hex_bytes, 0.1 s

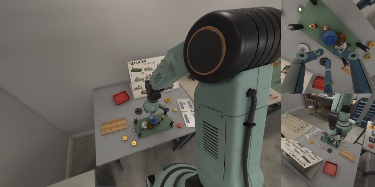R 65 615 363, 0 100 0, -89 0 -45, 29, tips 0 -22 147, 20 12 146, -20 11 147. Base. Camera 715, 0 76 65, 100 0 0

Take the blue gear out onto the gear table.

87A7E286A7FF7F86C8CBB800800800800800800800800800800800800
